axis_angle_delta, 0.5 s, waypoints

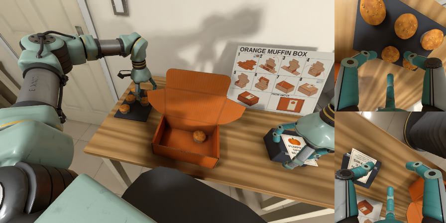R 446 -198 140, 1 0 -100, -26 96 0, 80, tips 0 -48 146, 41 24 147, -41 24 147. L 536 405 79, 0 0 -100, 36 93 0, 70, tips 0 43 146, 37 -21 147, -37 -21 147. Base. Head 28 45. Camera 98 38 517, 62 33 -71, 46 -89 0

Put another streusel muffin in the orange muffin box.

right position: 0.0 0.0 0.0; gripper: 8.0; thumb: 0.0 0.0 0.0; index: 0.0 0.0 0.0; middle: 0.0 0.0 0.0
left position: 0.0 0.1 -4.7; rotation: 0.18 -0.35 -0.92 1.1; gripper: 7.0; thumb: 0.0 0.1 0.1; index: 0.0 0.0 0.0; middle: 0.0 0.0 0.0
base: 0.0 0.0 0.0
